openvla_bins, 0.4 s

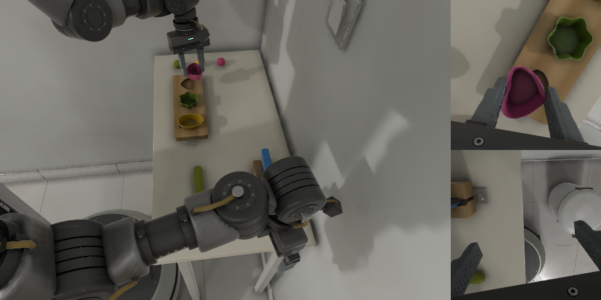R 92 175 600, -2 57 82, 32 78 -54, 110. L -99 -248 921, 7 72 69, -91 32 -25, 44. Base. Camera 691, 2 -57 -82

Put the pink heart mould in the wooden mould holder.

128 128 128 128 128 128 255 112 133 134 125 160 171 80 128 128 128
